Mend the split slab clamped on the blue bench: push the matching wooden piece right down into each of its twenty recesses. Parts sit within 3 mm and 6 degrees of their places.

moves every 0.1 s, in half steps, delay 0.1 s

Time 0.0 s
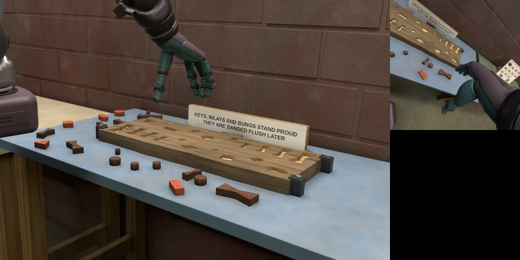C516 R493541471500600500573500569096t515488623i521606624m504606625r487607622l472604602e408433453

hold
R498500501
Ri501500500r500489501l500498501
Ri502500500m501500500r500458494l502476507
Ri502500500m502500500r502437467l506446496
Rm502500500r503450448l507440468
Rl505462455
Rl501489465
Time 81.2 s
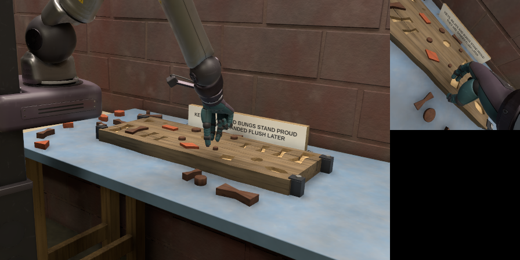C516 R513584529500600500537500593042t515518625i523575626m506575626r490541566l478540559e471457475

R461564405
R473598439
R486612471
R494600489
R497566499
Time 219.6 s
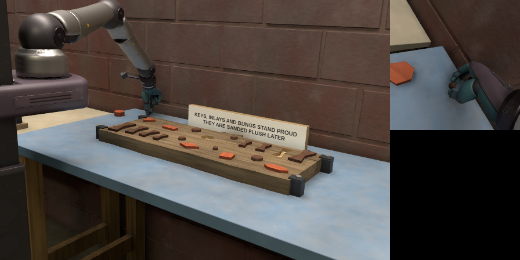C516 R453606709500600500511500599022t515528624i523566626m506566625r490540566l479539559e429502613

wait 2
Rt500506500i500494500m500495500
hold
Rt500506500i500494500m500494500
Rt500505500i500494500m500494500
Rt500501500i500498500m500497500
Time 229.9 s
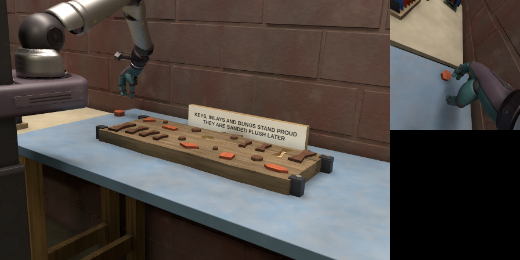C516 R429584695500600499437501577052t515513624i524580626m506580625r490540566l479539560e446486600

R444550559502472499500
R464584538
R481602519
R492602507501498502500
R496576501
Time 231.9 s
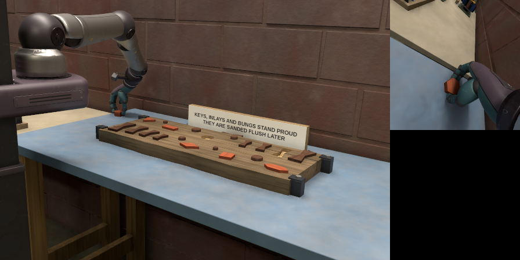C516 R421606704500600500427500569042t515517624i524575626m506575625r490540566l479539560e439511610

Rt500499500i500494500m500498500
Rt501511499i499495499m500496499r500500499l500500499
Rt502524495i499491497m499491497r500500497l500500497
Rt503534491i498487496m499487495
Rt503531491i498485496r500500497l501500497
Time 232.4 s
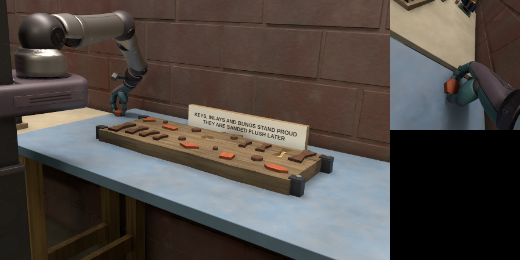C516 R421606704500600500427500569037t515519624i524572625m506572625r490540564l479539558e439511610

R499484496t503532491i498483496m500484495r500500497
R501456496l501500498
R509424489r500500497l500500498
R521400474
R534400457500506500500t502532490m499485495r500501497l500500498
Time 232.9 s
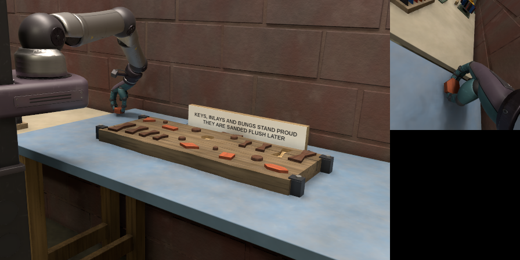C516 R422599703500600500427500569037t515520625i524571625m507571625r490540560l479540554e441503608

R545418440500516500500
R557446426500526500500r500501498l500501498
R570470413500534500500e543412435
R578486401500538500500r500501498
R587494394500538500500
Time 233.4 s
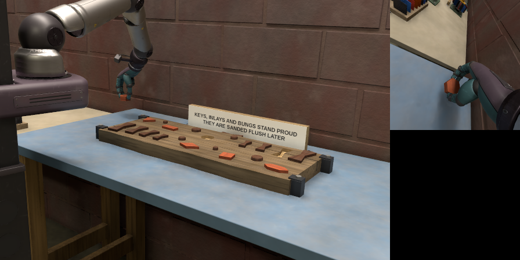C516 R433585690500600501438500579036t515520624i524571625m506572625r490541557l479540552e450483595

R590496391498536501500r499501499l500501499
R590498391498534501500
R590498391498534501500
R587498390500536500500
R589498389500536500500
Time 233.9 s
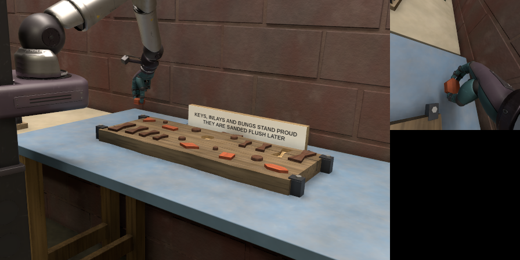C516 R451585669500600500460500592036t515520624i524571625m506572625r490542556l478541551e461473578

R589498389500536500500
R590498391499536498500
R588498392499534498500
R588498392500534500500
R590498391500536500500
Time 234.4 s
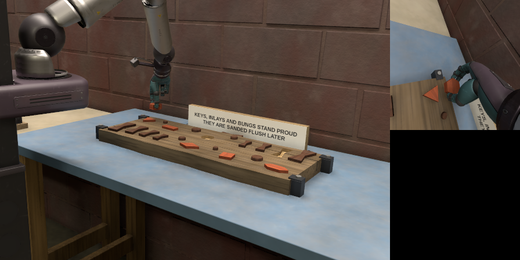C516 R469585647500600500485500599036t515520624i524571625m506572625r490542556l478541551e468468559

R590498391500536500500
R590498391500536500500
R589500389498536501500
R587500390498534501500
R588498392500534500500
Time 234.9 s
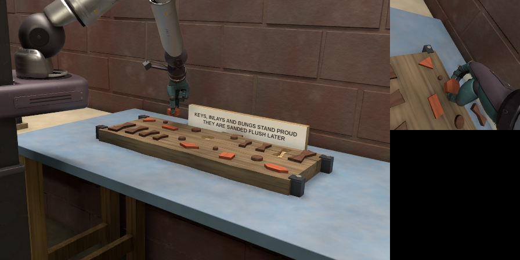C516 R488585624500600500511500599036t515520624i524571625m506572625r490542556l478541551e471466540

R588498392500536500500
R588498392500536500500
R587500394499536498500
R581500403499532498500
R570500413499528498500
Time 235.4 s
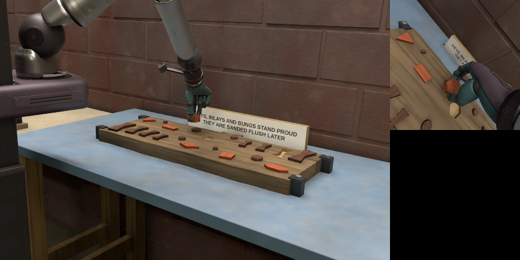C516 R506585602500600500535500594036t515520624i524571625m506572625r490542556l478541551e472465525

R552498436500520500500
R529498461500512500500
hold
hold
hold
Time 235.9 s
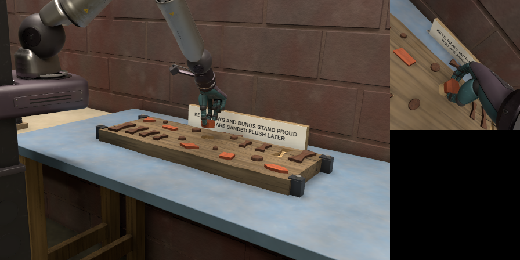C516 R515585592500600500546500589012t516536621i523562624m506563623r490542556l478541551e471466520

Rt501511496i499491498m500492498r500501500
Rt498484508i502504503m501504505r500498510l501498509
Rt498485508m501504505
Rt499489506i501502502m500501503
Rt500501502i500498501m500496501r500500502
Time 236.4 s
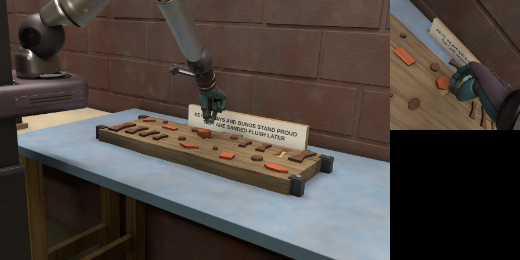C516 R515585592500600500546500589009t515535624i524560625m507559625r490540565l479539559e471466520

Rt500491500i500507500m500509500
Rt500479500i500520500m500522500
Rt500479500i500520500m500522500
Rm500513500
hold
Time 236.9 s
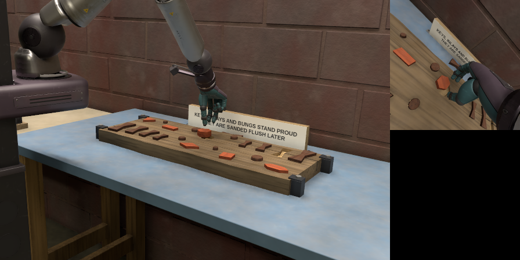C516 R515585592500600500546500589046t515517625i524578625m506578625r490540566l479539560e471466520

hold
hold
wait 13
R493498504500492500500t500499500i500501500m500501500
R491498511498482501500
R487496517498470501500i500501500
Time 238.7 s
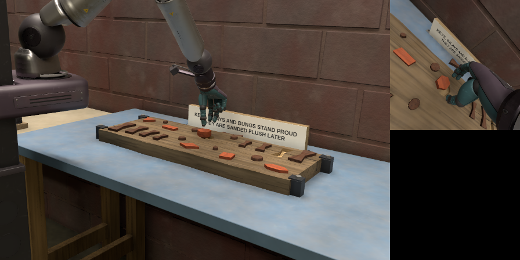C516 R515585592500600500544500590052t515513625i524580625m507581625r490540566l479539560e471466520

R484494522499462503500
R484494520499464503500
R487496517499468503500
R491496511498480501500
hold
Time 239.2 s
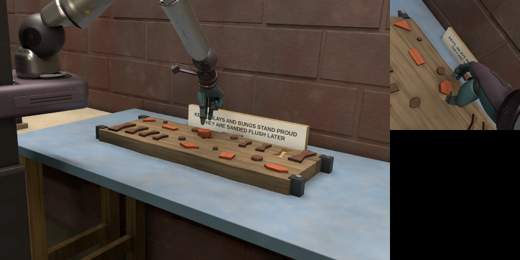C516 R512584597499600499522502598053t515513625i524581625m507581625r490540566l479539560e473468522

R496498501
hold
hold
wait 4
R497518499
R497540499
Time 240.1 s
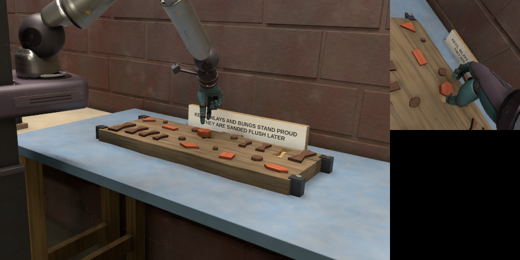C516 R512584597499600498519502598053t515513625i524581625m507581625r490540566l479539560e473468522

R499558498
R499560498
R497544499
hold
hold
